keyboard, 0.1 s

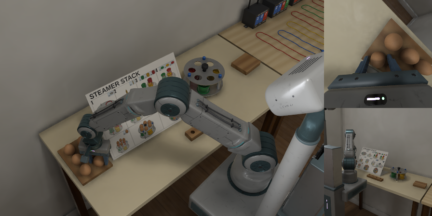R -250 1152 742, 0 100 1, -99 0 13, 54. Base. Camera 1187, 0 75 66, 100 0 0

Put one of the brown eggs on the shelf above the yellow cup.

> x3
